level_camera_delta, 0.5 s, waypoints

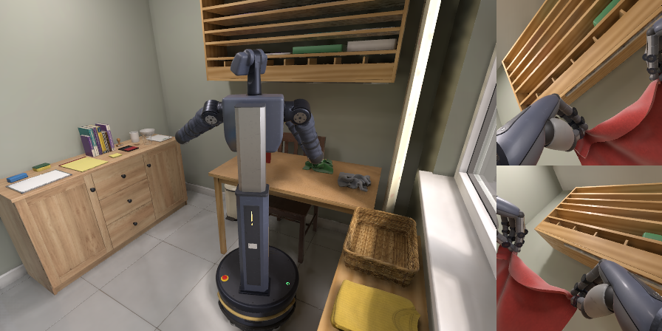R 150 317 1730, -21 53 82, -13 -85 51, 0, tips 14 37 124, 21 50 126, 4 49 127, -13 47 122, -28 49 109. L -39 317 1766, 33 53 78, -21 85 -49, 0, tips 12 -45 122, 22 -50 125, 3 -56 126, -13 -47 122, -28 -49 109. Base. Camera 788, -1 39 92, 100 3 0

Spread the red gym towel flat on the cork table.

R500500500t504531485i498481491m501489494r500500500l500500500 L500500500t507477488i497516492m501511495r500500500l500499500 B500500500
